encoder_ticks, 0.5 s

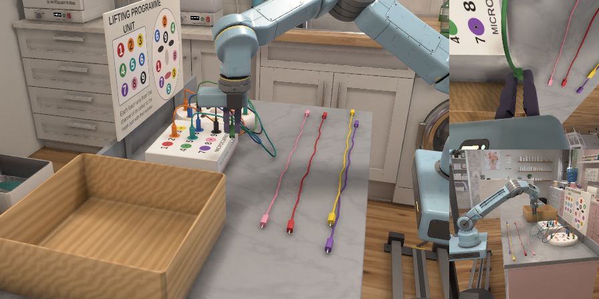R joints 8 53 61 80 -74 90 -76, 599 228 144, 1 -3 -100, -97 -26 0, 11. Torso joints 506. Base. Camera 341 1142 554, 26 -86 -44, -96 -29 0
2140,2646,2744,2958,1203,3072,1187,11,506,0,0,2048

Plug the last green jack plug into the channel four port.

1889,2663,2473,2680,993,3295,896,0,506,0,0,2048
